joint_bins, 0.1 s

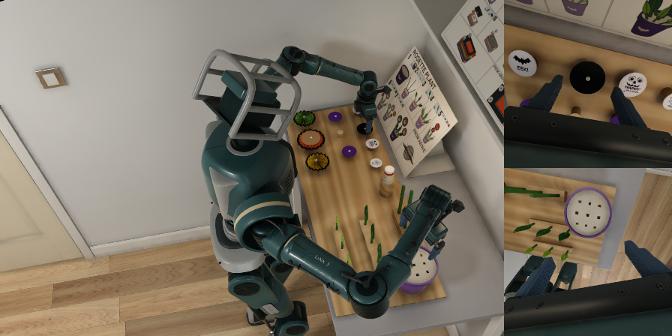R joints 103 56 -95 102 104 -92 24, 449 -257 301, -5 10 -99, 36 -92 -11, 110. L joints 79 54 -105 66 94 -65 12, 516 427 69, 0 0 -100, -1 -100 0, 77. Torso joints 469. Base. Camera 5 -1004 1609, 2 65 -76, 98 -15 -10

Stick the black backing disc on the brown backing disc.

128 128 128 128 128 128 128 255 125 126 129 124 128 131 126 179 128 128 128 128
